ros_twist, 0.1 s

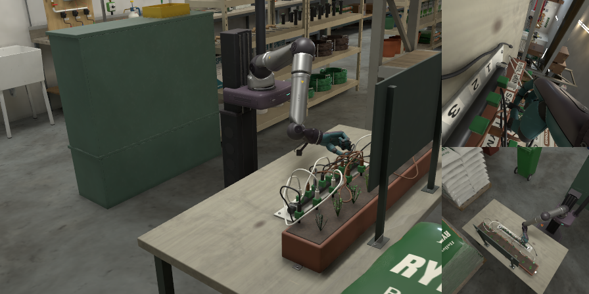R 641 -180 92, 91 -2 -42, 3 100 3, 1, tips 19 35 106, 20 57 108, 7 46 63, -10 43 56, -22 42 51. Base. Camera 1424 -1751 845, -64 67 -38, 74 67 -6

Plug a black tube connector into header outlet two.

twist: {linear: {x: 0.000, y: 0.000, z: 0.000}, angular: {x: 0.00, y: 0.00, z: 0.00}}
gripper: {position: 0.000}
thumb: {thumb_x: 0.000, thumb_y: 0.000, thumb_z: 0.000}
index: {index_x: 0.000, index_y: 0.000, index_z: 0.000}
middle: {middle_x: 0.000, middle_y: 0.000, middle_z: 0.000}
ring: {ring_x: 0.000, ring_y: 0.000, ring_z: 0.000}
little: {little_x: 0.000, little_y: 0.000, little_z: 0.000}
cmd_vel: {linear: {x: 0.000, y: 0.000}, angular: {z: 0.00}}
